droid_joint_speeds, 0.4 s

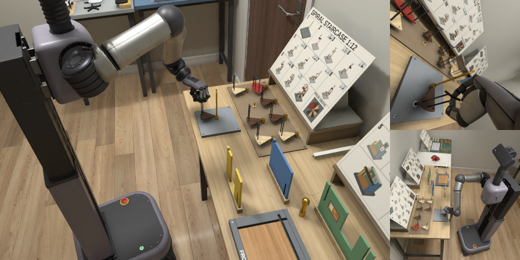R joints 109 -7 37 95 88 85 -36, 454 -56 96, -4 -34 -94, 60 -76 24, 0, tips 14 32 90, 16 43 92, 5 38 52, -9 37 47. Torso joints 831. Base. Camera 39 -964 856, 29 69 -67, 90 -43 -5

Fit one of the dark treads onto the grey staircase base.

[-0.03, -0.01, -0.02, -0.02, -0.01, -0.01, 0.02, 0.99, 0.004, -0.002, -0.001, 0.000, 0.000, 0.000, 0.000, 0.000, 0.000, 0.000, 0.000, 0.000, 0.000, 0.000, 0.000, 0.000]
